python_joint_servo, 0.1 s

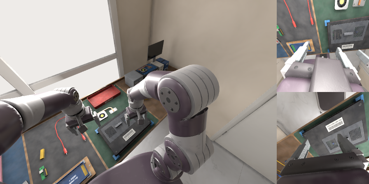R joints -6 -5 16 129 0 40 6, 311 -159 928, 0 0 -100, 0 100 0, 94. L joints -20 3 1 121 0 55 20, 340 88 993, 0 0 -100, 0 -100 0, 94. Torso joints 606. Base. Camera 16 -31 1485, 64 -30 -71, -43 -91 0
right.servo_j([-0.110, -0.091, 0.287, 2.245, 0.001, 0.701, 0.109])
right.gripper.move(0.094)
left.servo_j([-0.352, 0.055, 0.021, 2.103, 0.001, 0.962, 0.352])
left.gripper.move(0.094)
torso.move(0.606)
base.move(0.000, 0.000, 0.000)

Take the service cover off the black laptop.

right.servo_j([-0.105, -0.094, 0.287, 2.248, 0.002, 0.700, 0.104])
left.servo_j([-0.358, 0.053, 0.020, 2.105, -0.001, 0.962, 0.358])
base.move(0.018, 0.026, -0.063)
